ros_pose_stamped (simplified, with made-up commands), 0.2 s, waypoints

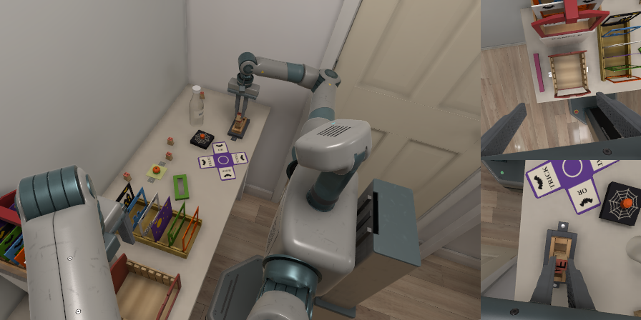R 396 -574 107, 0 1 -100, 100 -2 0, 18. L 424 303 405, 0 0 -100, 0 -100 0, 128. Base. Camera 190 431 989, 10 -64 -76, -95 -29 11
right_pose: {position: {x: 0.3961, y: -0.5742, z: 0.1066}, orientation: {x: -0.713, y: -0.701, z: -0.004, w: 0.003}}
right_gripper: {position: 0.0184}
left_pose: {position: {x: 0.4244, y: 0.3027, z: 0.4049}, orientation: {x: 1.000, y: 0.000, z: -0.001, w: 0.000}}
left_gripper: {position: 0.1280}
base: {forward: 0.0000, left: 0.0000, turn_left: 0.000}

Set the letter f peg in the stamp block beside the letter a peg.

right_pose: {position: {x: 0.3932, y: -0.6231, z: 0.0966}, orientation: {x: -0.710, y: -0.705, z: -0.001, w: -0.001}}
right_gripper: {position: 0.0005}
left_pose: {position: {x: 0.4244, y: 0.3029, z: 0.4048}, orientation: {x: 1.000, y: 0.000, z: 0.000, w: 0.000}}
